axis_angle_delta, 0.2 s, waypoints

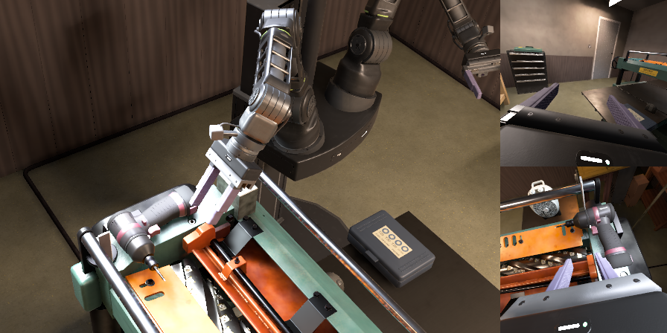R 229 -730 234, -13 -54 -83, -97 22 1, 51. L 456 275 127, 76 -63 -14, -65 -75 -15, 110. Camera 858 -1438 1269, -43 58 -69, 76 64 7

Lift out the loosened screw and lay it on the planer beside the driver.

right position: 2.2 0.2 -1.9; rotation: 0.86 -0.45 -0.24 2.8; gripper: 1.7
left position: 0.0 0.0 0.0
